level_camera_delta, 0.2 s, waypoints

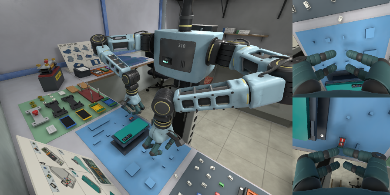R -70 471 607, 1 100 1, -88 0 47, 6, tips 18 -11 109, 19 11 109, -19 11 109, -19 -11 109. L 56 440 340, 1 100 1, -79 1 -61, 19, tips 19 18 110, 19 -18 109, -19 -18 109, -19 18 109. Base. Camera 506, 0 52 86, 100 0 0

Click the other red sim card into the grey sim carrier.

R498509501499491501499t500500500i500500500m500500500r500500500 L500500500500500500501t500500500i500500500m500500500r500500500 B500500500
